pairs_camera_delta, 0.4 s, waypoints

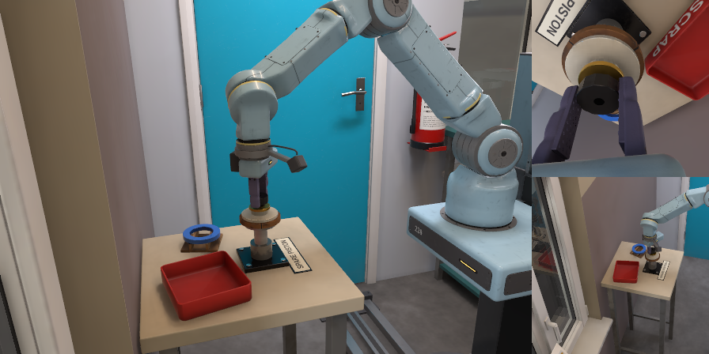R -19 44 825, 4 95 32, -34 31 -89, 34. Camera 442, -4 -95 -32

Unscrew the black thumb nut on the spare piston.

position x=+14 y=-1 z=+3 rotation rx=-2.2 ry=-50.2 rz=-16.4 grip=-10
